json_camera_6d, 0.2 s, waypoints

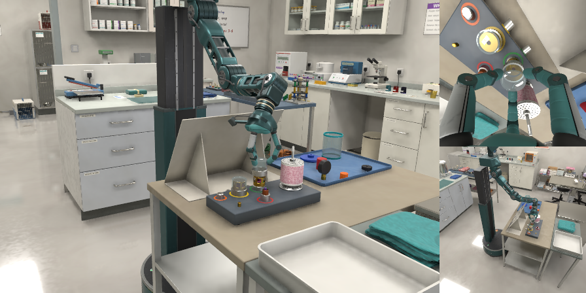R 129 41 1254, -1 96 26, 61 -20 76, 41, tips 0 -28 152, 26 15 152, -26 15 152. Base. Camera 508, 1 -97 -26
{"arm": {"position": [0.129, 0.041, 1.254], "rotation": [-0.789, -0.173, 0.589, 0.614, -0.200, 0.764], "gripper": 0.041, "thumb": [0.000, -0.028, 0.152], "index": [0.026, 0.015, 0.152], "middle": [-0.026, 0.015, 0.152]}, "base": [0.000, 0.000, 0.000]}

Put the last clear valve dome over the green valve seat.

{"arm": {"position": [0.130, 0.044, 1.255], "rotation": [-0.789, -0.173, 0.589, 0.614, -0.200, 0.764], "gripper": 0.027, "thumb": [0.000, -0.013, 0.147], "index": [0.006, 0.004, 0.143], "middle": [-0.007, 0.006, 0.144]}, "base": [0.000, 0.000, 0.000]}
